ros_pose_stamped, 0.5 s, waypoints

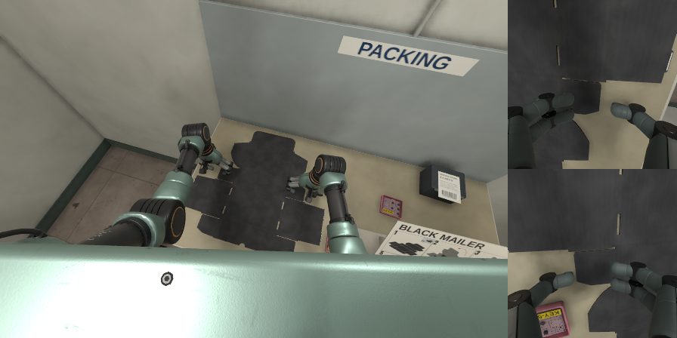R 441 -170 833, 4 19 -98, 24 95 19, 46, tips 0 -32 130, 12 31 130, -12 31 130. L 523 158 836, -5 -18 -98, 24 95 -19, 46, tips 0 32 130, 12 -31 130, -12 -31 130. Base. Head 2 62. Camera 118 2 1629, 47 1 -88, 3 -100 0
right_pose: {position: {x: 0.4406, y: -0.1703, z: 0.8334}, orientation: {x: 0.121, y: 0.988, z: 0.096, w: 0.011}}
right_gripper: {position: 0.0460}
right_thumb: {thumb_x: 0.0000, thumb_y: -0.0320, thumb_z: 0.1296}
right_index: {index_x: 0.0115, index_y: 0.0311, index_z: 0.1303}
right_middle: {middle_x: -0.0115, middle_y: 0.0311, middle_z: 0.1303}
left_pose: {position: {x: 0.5234, y: 0.1580, z: 0.8358}, orientation: {x: -0.123, y: -0.988, z: 0.095, w: 0.013}}
left_gripper: {position: 0.0460}
left_thumb: {thumb_x: 0.0000, thumb_y: 0.0321, thumb_z: 0.1296}
left_index: {index_x: 0.0115, index_y: -0.0310, index_z: 0.1303}
left_middle: {middle_x: -0.0115, middle_y: -0.0310, middle_z: 0.1303}
base: {forward: 0.0000, left: 0.0000, turn_left: 0.000}
head: {pan: 0.032, tilt: 1.084}

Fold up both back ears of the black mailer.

right_pose: {position: {x: 0.4405, y: -0.1726, z: 0.8217}, orientation: {x: 0.121, y: 0.988, z: 0.095, w: 0.012}}
right_thumb: {thumb_x: 0.0000, thumb_y: -0.0320, thumb_z: 0.1295}
right_index: {index_x: 0.0115, index_y: 0.0313, index_z: 0.1303}
right_middle: {middle_x: -0.0115, middle_y: 0.0313, middle_z: 0.1303}
left_pose: {position: {x: 0.5234, y: 0.1553, z: 0.8233}, orientation: {x: -0.117, y: -0.988, z: 0.096, w: 0.015}}
left_gripper: {position: 0.0466}
left_thumb: {thumb_x: 0.0000, thumb_y: 0.0325, thumb_z: 0.1293}
left_index: {index_x: 0.0115, index_y: -0.0313, index_z: 0.1304}
left_middle: {middle_x: -0.0115, middle_y: -0.0313, middle_z: 0.1304}
base: {forward: -0.0004, left: -0.0005, turn_left: 0.000}
